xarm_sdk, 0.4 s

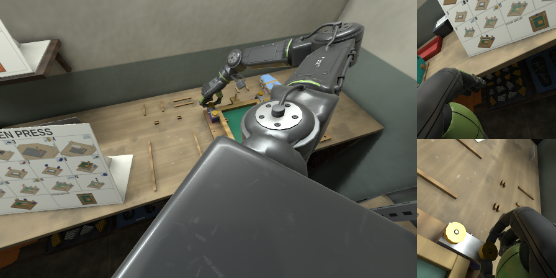R 326 -497 859, 0 0 -100, 69 73 0, 9, tips 14 30 106, 18 64 107, 6 45 63, -10 42 56, -22 42 51. L 330 356 970, 0 0 -100, -91 42 0, 96, tips 15 12 123, 21 -106 124, 4 -106 125, -13 -107 122, -28 -104 102. Base. Head -57 57. Camera 57 -60 1379, 29 -45 -84, -84 -54 0
right.set_servo_cartesian([325.6, -497.3, 858.7, 180.0, -0.3, 136.6])
right.set_gripper_position(78)
right.move_thumb(13.8, 30.4, 106.4)
right.move_index(18.0, 63.6, 107.2)
right.move_middle(6.5, 44.8, 62.7)
right.move_ring(-10.4, 42.0, 56.4)
right.move_little(-21.9, 41.8, 51.0)
left.set_servo_cartesian([329.8, 356.5, 969.9, 179.9, -0.4, -114.8])
left.set_gripper_position(850)
left.move_thumb(15.0, 12.0, 123.1)
left.move_index(21.1, -105.7, 124.2)
left.move_middle(4.0, -106.2, 125.3)
left.move_ring(-12.6, -106.9, 121.5)
left.move_little(-28.2, -104.4, 102.2)
base.move(0.0, 0.0, 0.0)
head.move(-57.2, 57.4)

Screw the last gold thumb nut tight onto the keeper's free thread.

right.set_servo_cartesian([326.1, -497.3, 858.9, 180.0, -0.3, 136.2])
right.set_gripper_position(119)
right.move_thumb(13.4, 26.0, 107.0)
right.move_index(17.5, 66.8, 107.7)
right.move_middle(6.5, 44.8, 62.6)
right.move_ring(-10.6, 42.2, 56.3)
right.move_little(-21.4, 41.5, 51.3)
left.set_servo_cartesian([329.8, 356.7, 969.5, 179.9, -0.4, -114.8])
base.move(0.1, -0.1, 0.0)
head.move(-57.2, 57.3)
